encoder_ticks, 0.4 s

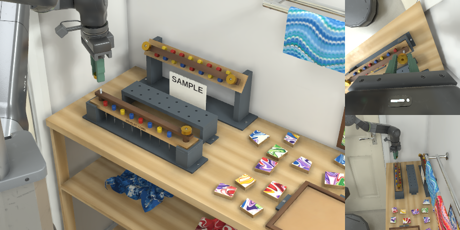R joints 32 48 64 0 68 -122, 533 -378 149, 0 0 -100, 100 -2 0, 26. Torso joints 394. Camera -747 37 944, 73 -37 -57, -44 -90 1
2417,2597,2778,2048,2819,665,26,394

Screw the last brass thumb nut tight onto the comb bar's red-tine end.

2411,2602,2783,2049,2804,644,0,394
